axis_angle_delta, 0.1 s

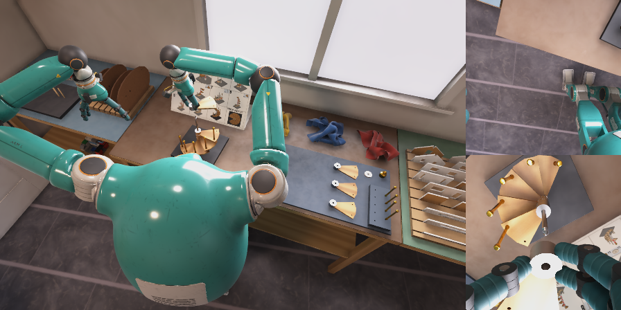R 434 40 293, 14 -13 -98, 75 66 2, 18, tips 0 -18 145, 12 18 146, -12 17 146. L 322 331 326, 0 0 -100, 0 -100 0, 126, tips 0 75 145, 12 -74 147, -12 -74 147. Base. Camera -289 -164 992, 57 3 -82, 6 -100 0

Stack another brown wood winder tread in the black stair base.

right position: 0.3 -0.1 -1.5; rotation: 0.00 -0.85 0.53 0.9; gripper: 0.3; thumb: 0.0 1.5 -0.6; index: 0.0 -1.2 -0.4; middle: 0.0 -1.2 -0.4
left position: 0.0 0.0 0.0
base: 0.0 0.0 0.0
